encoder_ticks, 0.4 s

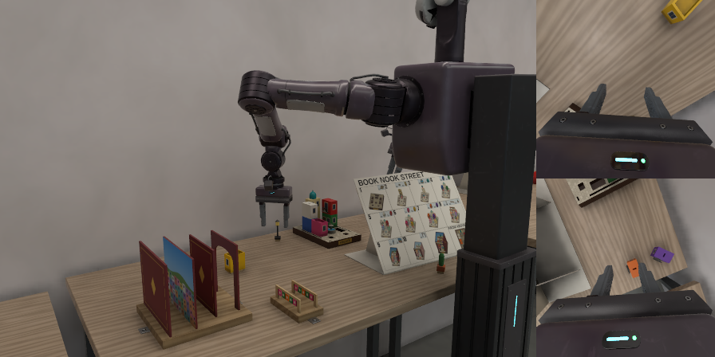R joints 98 68 -104 101 -68 12 54, 491 -295 211, 10 29 -95, 94 -34 0, 42. L joints 102 51 -126 100 -61 3 89, 468 279 119, 1 -1 -100, 75 66 0, 64. Torso joints 786. Base. Camera -689 1031 532, 83 -52 -19, -54 -84 -2
3159,2827,867,3197,1270,2188,2661,42,3205,2628,612,3187,1351,2078,3056,64,786,0,0,2048

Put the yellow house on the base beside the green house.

3152,2825,863,3194,1279,2184,2659,42,3167,2784,653,3150,1318,2056,2621,64,793,0,0,2048
